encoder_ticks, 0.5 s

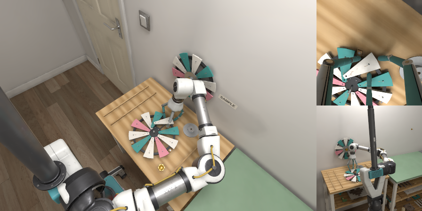R joints 99 26 -79 78 -86 101 -38, 598 -34 21, -16 7 -99, 0 -100 -7, 58, tips 0 -35 200, 30 18 199, -31 18 199. Torso joints 183. Camera 223 -313 867, 40 39 -83, 71 -71 1
3178,2349,1149,2941,1070,3196,1621,58,0,-35,200,30,18,199,-31,18,199,183

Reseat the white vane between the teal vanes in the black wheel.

3178,2349,1149,2941,1070,3197,1621,31,0,-21,198,15,9,197,-16,8,197,183
